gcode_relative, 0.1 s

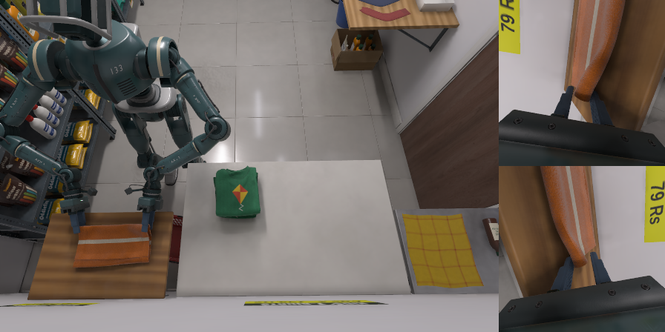R 615 -140 156, 90 15 -41, 40 8 91, 32. L 615 123 159, 90 -15 -41, -40 7 -91, 32. Base. Camera 809 532 1182, -40 -1 -92, 1 100 -2

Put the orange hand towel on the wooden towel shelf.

T1 G91 G1 X-1.4 Y-5.5 Z0.3
T2 G91 G1 X-0.9 Y5.4 Z0.1
